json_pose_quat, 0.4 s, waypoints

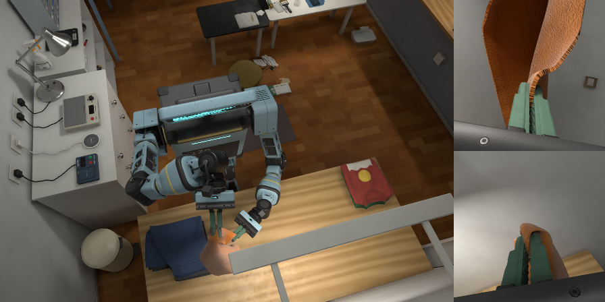R 527 -62 1507, 89 -17 -42, -18 -98 1, 5. L 486 4 1115, 50 -80 33, -85 -53 -1, 3. Base. Camera 704 -69 2414, -43 10 -90, 23 97 -1
{"right": {"position": [0.527, -0.062, 1.507], "rotation": [0.053, 0.840, -0.076, 0.534], "gripper": 0.005}, "left": {"position": [0.486, 0.004, 1.115], "rotation": [0.391, 0.505, -0.286, 0.715], "gripper": 0.003}, "base": [0.000, 0.000, 0.000]}

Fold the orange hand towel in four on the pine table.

{"right": {"position": [0.525, -0.059, 1.485], "rotation": [0.009, 0.850, -0.003, 0.527], "gripper": 0.006}, "left": {"position": [0.488, 0.044, 1.119], "rotation": [0.393, 0.529, -0.322, 0.680], "gripper": 0.000}}
